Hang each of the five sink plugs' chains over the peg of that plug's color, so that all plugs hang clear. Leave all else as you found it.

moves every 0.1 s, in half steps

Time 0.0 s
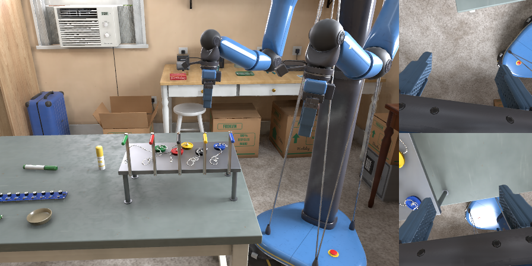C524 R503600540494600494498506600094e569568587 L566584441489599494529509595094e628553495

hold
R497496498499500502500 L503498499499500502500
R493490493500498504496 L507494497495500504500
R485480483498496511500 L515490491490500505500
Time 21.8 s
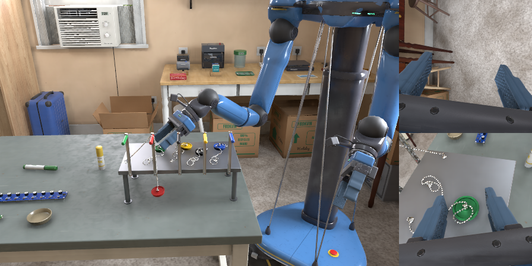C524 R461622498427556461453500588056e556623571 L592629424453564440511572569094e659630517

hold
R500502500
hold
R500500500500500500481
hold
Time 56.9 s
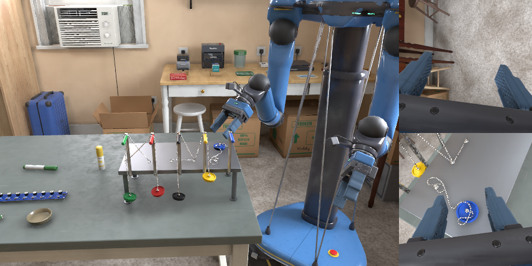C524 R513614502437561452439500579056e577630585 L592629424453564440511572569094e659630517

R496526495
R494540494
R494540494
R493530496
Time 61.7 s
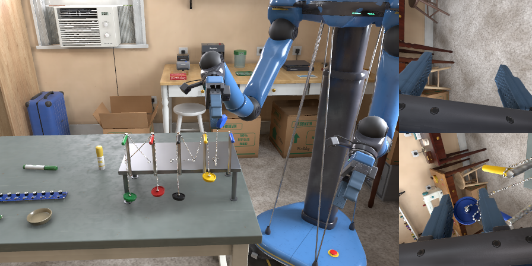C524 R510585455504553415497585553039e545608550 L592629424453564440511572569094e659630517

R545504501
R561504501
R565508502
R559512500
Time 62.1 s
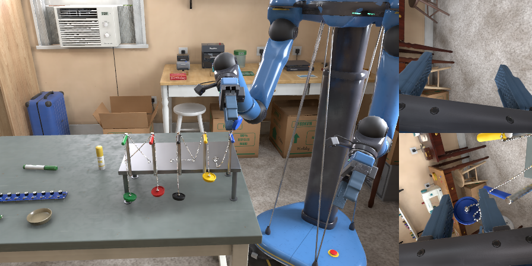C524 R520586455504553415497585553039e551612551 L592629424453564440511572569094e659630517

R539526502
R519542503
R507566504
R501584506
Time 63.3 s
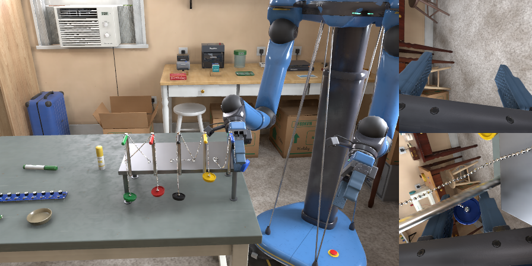C524 R528621457504553415497585553039e564624567 L592629424453564440511572569094e659630517

R500500500
hold
R500498500500500500510
R500498500500500500509
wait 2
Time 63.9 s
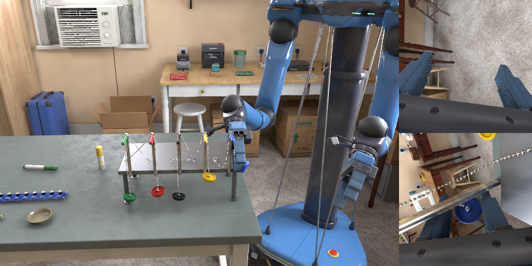C524 R527621457504553415497585553049e564624567 L592629424453564440511572569094e659630517

R501498503
R500494507
R500486519
R499470535
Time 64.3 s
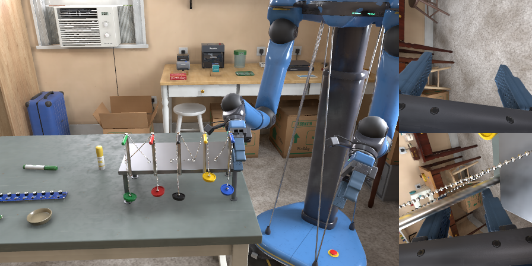C524 R527620458504553415497585553048e564625568 L592629424453564440511572569094e659630517

R498456551
R496446564
R493442569499500497497
R490454560502506489500
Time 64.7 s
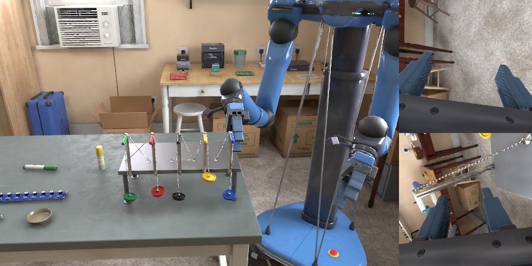C524 R527609472504553415498585553048e563626572 L592629424452564440511572569094e659630517

R485470545503510481500
R483480534502514475500
R482486529504516472493
R482488529504518472500
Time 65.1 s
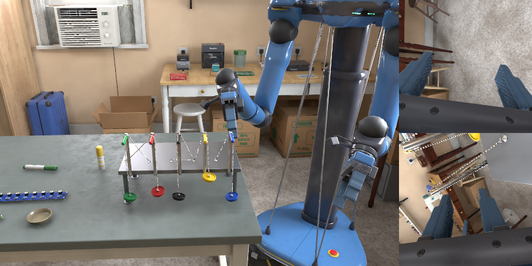C524 R523604480505554416518582554038e561625573 L592629424453564440511572569094e659630517

R480486527504518472497
R479488525504516472500
R478490524504516472496
R477492521502518471500
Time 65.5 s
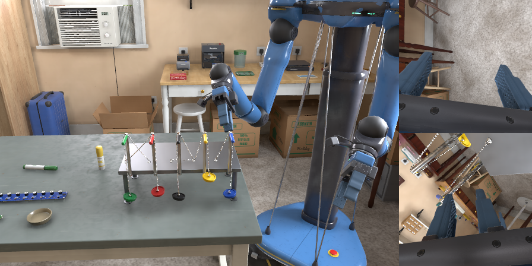C524 R518601486506555417542574552031e557625573 L592629424452564440511572569094e659630517

R477494516502518471500
R475496513504516472500
R476498508504516472496
R473500504504518472500
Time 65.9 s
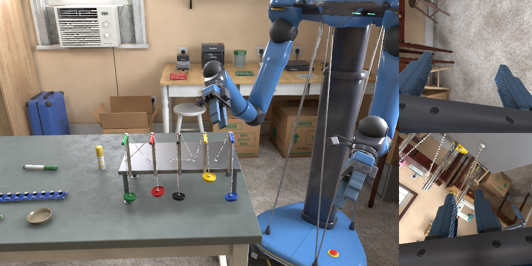C524 R513601489508556417564561547027e554623573 L592629424453564440511572569094e659630517

R476502501504518472500
R475502498504518472500
R473504497504518472496
R471506493502516471500
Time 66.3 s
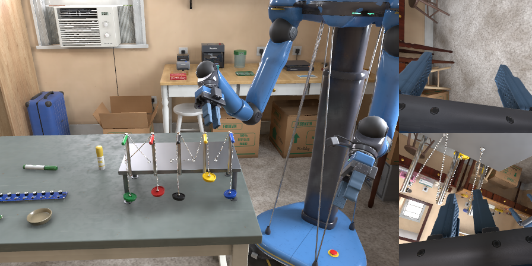C524 R507601488509557418582543538023e550622572 L592629424453564440511572569094e659630517

R470508490501516472500
R470508490503518473500
R472508489504518472496
R472506489504518472500
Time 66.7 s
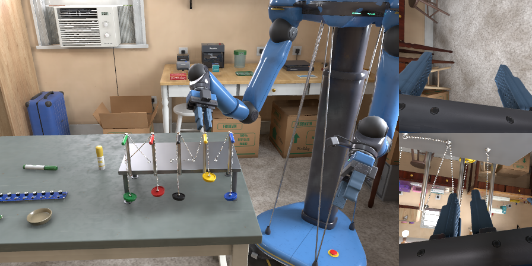C524 R501603486510556418593523528019e546619571 L592629424453564440511572569094e659630517

R474508488504518472500
R480508490502516475500
R484508487502514478500
R487514480503510485500
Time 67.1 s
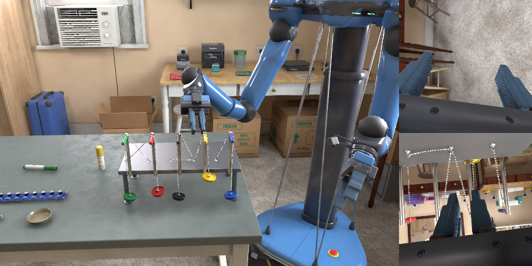C524 R496605483512556418599504516019e543618569 L592629424453564440511572569094e659630517

R490518472
R496522466
R502524463500500500500
R505526463
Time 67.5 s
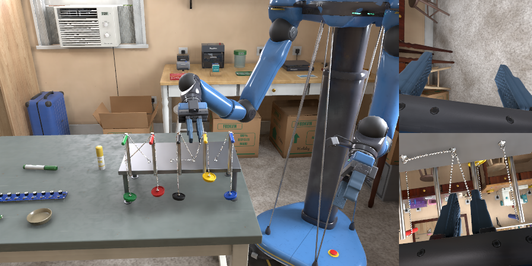C524 R495609477512556418599501515019e543616566 L592629424453564440511572569094e659630517

R507526464
R505520470
R504514479
R502506489
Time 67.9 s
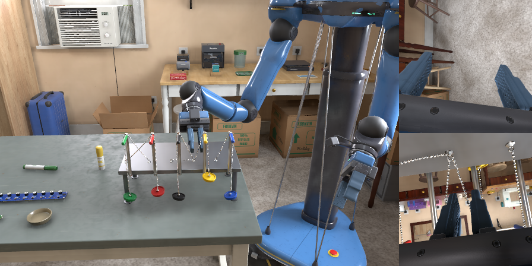C524 R496615469512556418599501515019e544616564 L592629424453564440511572569094e659630517

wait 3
R500500500
R500500500500500500481
hold
hold
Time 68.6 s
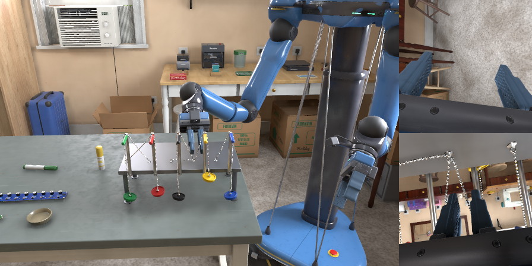C524 R496615469512556418599501515018e544616564 L592629424453564440511572569094e659630517

hold
hold
hold
R501496506
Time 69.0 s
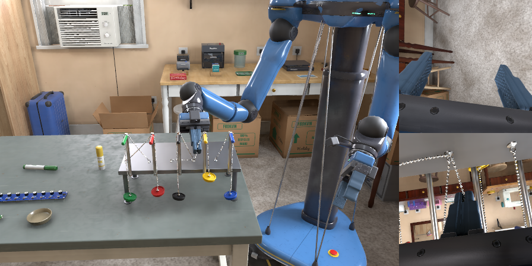C524 R496615469512556418599501515002e544616564 L592629424453564440511572569094e659630517

R499492516
R499488528
R499484535
R500482540
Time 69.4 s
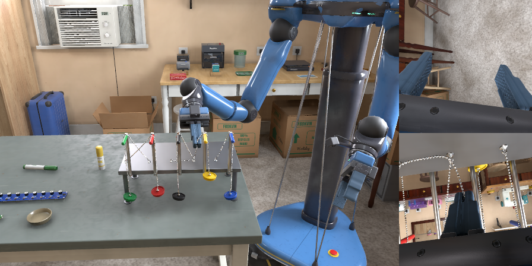C524 R496612475511556418599501515002e544617566 L592629424453564440511572569094e659630517

R499482542
R499482535
R499482521
R498484499
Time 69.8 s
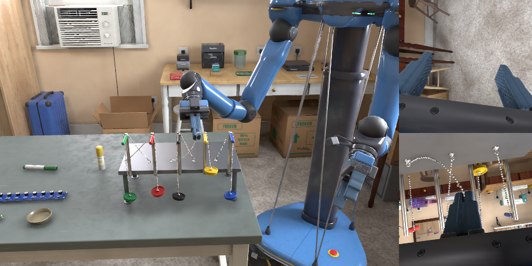C524 R495608481512556418599501514002e544618569 L592629424453564440511572569094e659630517

R500486478
R501488462
R499490457
R500490460
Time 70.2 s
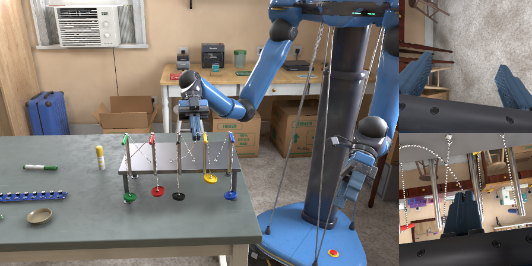C524 R495606473512556418599501515002e542615565 L592629424453564440511572569094e659630517

R499492468
R499494480
hold
hold
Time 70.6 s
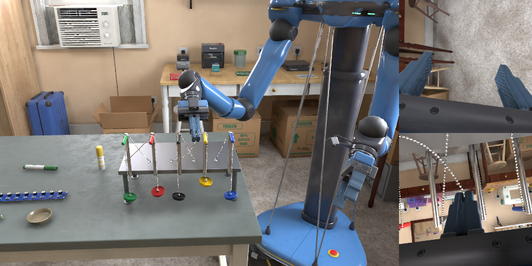C524 R495605470512556418599501515002e541613562 L592629424453564440511572569094e659630517

hold
hold
hold
hold
